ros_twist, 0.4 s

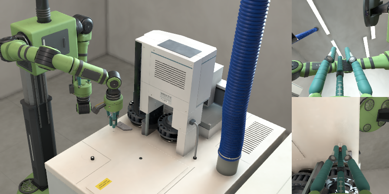R 547 -33 52, 0 0 -100, -93 -37 0, 10. L 331 -20 263, 0 0 100, -100 7 0, 27. Camera 1555 -1031 1096, -54 65 -53, 76 65 4

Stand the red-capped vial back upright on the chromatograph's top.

right_twist: {linear: {x: -0.001, y: 0.000, z: -0.010}, angular: {x: 0.00, y: 0.00, z: 0.00}}
right_gripper: {position: 0.000}
left_twist: {linear: {x: 0.000, y: 0.000, z: 0.000}, angular: {x: 0.00, y: 0.00, z: 0.00}}
left_gripper: {position: 0.027}
